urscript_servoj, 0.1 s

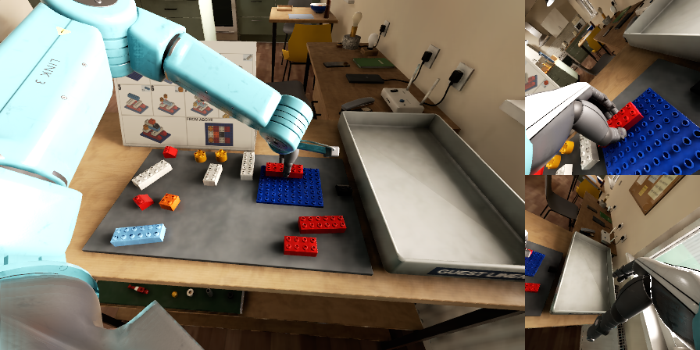R joints 145 34 -81 108 -84 100 -105, 465 -115 350, 0 0 -100, 100 0 0, 96, tips 15 -12 123, 21 106 124, 4 106 125. L joints -49 143 52 116 61 -74 114, 564 223 47, 2 1 -100, -87 -49 -2, 26, tips 15 -25 124, 21 -65 125, 4 -66 125. Torso joints 173. Base. Camera 196 46 426, 58 40 -71, 56 -83 0
servoj([2.5371, 0.5955, -1.4104, 1.8855, -1.4616, 1.7398, -1.8376]) # right
rq_move(0) # right
set_thumb([0.015, -0.012, 0.123]) # right
set_index([0.021, 0.106, 0.124]) # right
set_middle([0.004, 0.106, 0.125]) # right
servoj([-0.8572, 2.4900, 0.9066, 2.0238, 1.0657, -1.2847, 1.9858]) # left
rq_move(186) # left
set_thumb([0.015, -0.025, 0.124]) # left
set_index([0.021, -0.065, 0.125]) # left
set_middle([0.004, -0.066, 0.125]) # left
set_torso([0.173])
set_base([0.000, 0.000, 0.0000])

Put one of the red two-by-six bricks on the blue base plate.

servoj([-0.8608, 2.4799, 0.9041, 2.0279, 1.0501, -1.2719, 1.9906]) # left
rq_move(225) # left
set_thumb([0.017, -0.048, 0.117]) # left
set_index([0.020, -0.049, 0.120]) # left
set_middle([0.004, -0.058, 0.122]) # left
